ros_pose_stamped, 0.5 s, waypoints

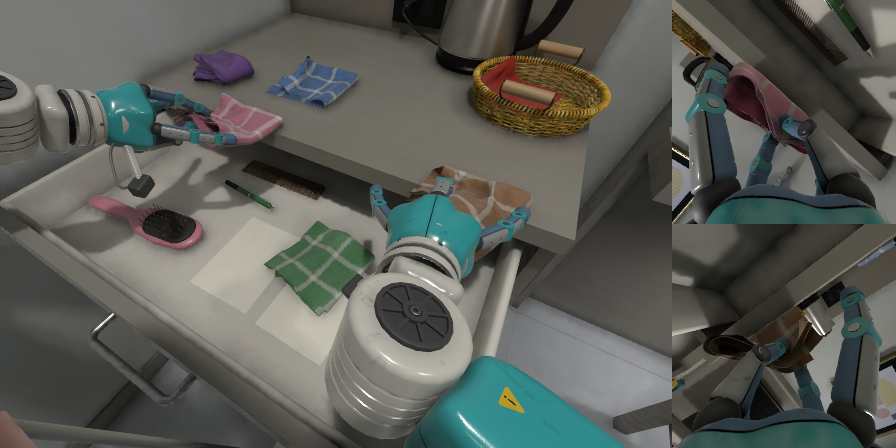R 418 71 163, 95 11 -29, 27 18 94, 0, tips 0 -2 125, 77 0 121, 0 11 127, -77 0 121. L 400 433 161, 89 -17 -41, -41 7 -91, 0, tips 0 2 124, 75 0 122, 0 -10 128, -82 0 119. Base. Head 31 49. Camera 143 41 411, 56 34 -75, 52 -85 0
right_pose: {position: {x: 0.4184, y: 0.0708, z: 0.1628}, orientation: {x: 0.489, y: 0.639, z: 0.412, w: 0.429}}
right_gripper: {position: 0.0000}
right_thumb: {thumb_x: 0.0000, thumb_y: -0.0022, thumb_z: 0.1245}
right_index: {index_x: 0.0767, index_y: 0.0000, index_z: 0.1213}
right_middle: {middle_x: 0.0000, middle_y: 0.0110, middle_z: 0.1268}
right_ring: {ring_x: -0.0768, ring_y: 0.0000, ring_z: 0.1212}
left_pose: {position: {x: 0.3996, y: 0.4328, z: 0.1610}, orientation: {x: -0.538, y: 0.646, z: -0.417, w: 0.345}}
left_gripper: {position: 0.0000}
left_thumb: {thumb_x: 0.0000, thumb_y: 0.0018, thumb_z: 0.1239}
left_index: {index_x: 0.0755, index_y: 0.0000, index_z: 0.1217}
left_middle: {middle_x: 0.0000, middle_y: -0.0097, middle_z: 0.1276}
left_ring: {ring_x: -0.0824, ring_y: 0.0000, ring_z: 0.1192}
base: {forward: 0.0000, left: 0.0000, turn_left: 0.000}
head: {pan: 0.548, tilt: 0.849}

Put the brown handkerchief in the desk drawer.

right_pose: {position: {x: 0.3783, y: 0.0804, z: 0.1751}, orientation: {x: 0.523, y: 0.641, z: 0.391, w: 0.403}}
right_thumb: {thumb_x: 0.0000, thumb_y: 0.0080, thumb_z: 0.1186}
right_index: {index_x: 0.0771, index_y: 0.0000, index_z: 0.1210}
right_middle: {middle_x: 0.0000, middle_y: -0.0072, middle_z: 0.1168}
right_ring: {ring_x: -0.0773, ring_y: 0.0000, ring_z: 0.1208}
left_pose: {position: {x: 0.3603, y: 0.4506, z: 0.1747}, orientation: {x: -0.612, y: 0.655, z: -0.323, w: 0.302}}
left_thumb: {thumb_x: 0.0000, thumb_y: -0.0145, thumb_z: 0.1130}
left_index: {index_x: 0.0758, index_y: 0.0000, index_z: 0.1219}
left_middle: {middle_x: 0.0000, middle_y: 0.0202, middle_z: 0.1081}
left_ring: {ring_x: -0.0853, ring_y: 0.0000, ring_z: 0.1169}
base: {forward: 0.0001, left: 0.0000, turn_left: 0.000}
head: {pan: 0.546, tilt: 0.846}
